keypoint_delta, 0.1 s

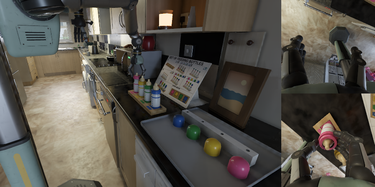R -26 268 1023, -1 100 0, 99 1 -13, 49, tips 0 -33 144, 23 22 146, 0 33 146, -23 24 146. L -411 31 1103, 0 100 1, 63 1 -77, 126, tips 0 76 145, 23 -74 147, 0 -74 147, -23 -74 147. Base. Camera 1331, 0 37 93, 100 0 0

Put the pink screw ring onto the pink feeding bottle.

R499506500515500498487499502t500526492i500486495m500486497r500484495 L500500500 B500500500
